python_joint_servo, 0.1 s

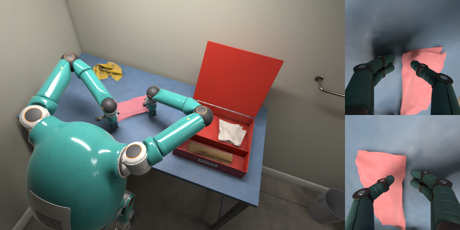R joints 110 65 -88 117 -96 61 34, 488 -95 30, 22 22 -95, -66 -68 -31, 32, tips 0 -25 146, 12 24 146, -12 24 147. L joints 120 39 -89 133 -94 91 165, 328 61 30, 22 21 -95, 67 68 30, 32, tips 0 25 145, 12 -24 147, -12 -24 146. Torso joints 416. Base. Camera -246 -440 1053, 59 16 -79, 35 -94 7
right.servo_j([1.927, 1.133, -1.536, 2.047, -1.677, 1.061, 0.586])
right.gripper.move(0.032)
right.move_thumb(0.000, -0.025, 0.146)
right.move_index(0.012, 0.024, 0.146)
right.move_middle(-0.012, 0.024, 0.147)
left.servo_j([2.088, 0.677, -1.549, 2.326, -1.643, 1.584, 2.884])
left.gripper.move(0.032)
left.move_thumb(0.000, 0.025, 0.145)
left.move_index(0.012, -0.024, 0.147)
left.move_middle(-0.012, -0.024, 0.146)
torso.move(0.416)
base.move(0.000, 0.000, 0.000)

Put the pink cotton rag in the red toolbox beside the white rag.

right.servo_j([1.940, 1.122, -1.538, 2.026, -1.624, 1.104, 0.559])
right.move_index(0.012, 0.025, 0.146)
left.servo_j([2.070, 0.699, -1.527, 2.323, -1.624, 1.555, 2.856])
left.move_thumb(0.000, 0.026, 0.146)
